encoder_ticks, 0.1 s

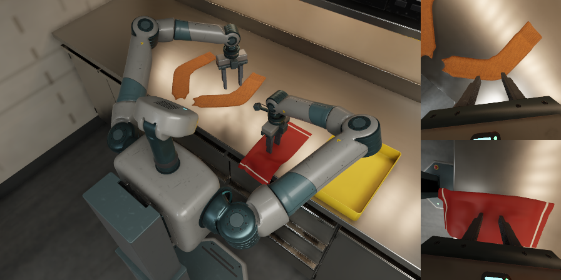R joints 104 20 -111 108 -83 71 -5, 543 -39 933, 0 1 -100, 100 0 0, 46. L joints 117 38 -123 89 112 -75 -81, 665 281 1020, 0 0 -100, 84 -54 1, 60. Torso joints 696. Base. Camera -229 -490 2060, 43 47 -77, 67 -74 -7
3228,2274,790,3277,1108,2854,1990,46,3375,2477,646,3062,3318,1197,1132,60,696,0,0,2048

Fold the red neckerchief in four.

3239,2323,776,3383,1080,2845,2048,46,3375,2477,646,3060,3318,1196,1131,60,696,0,0,2048
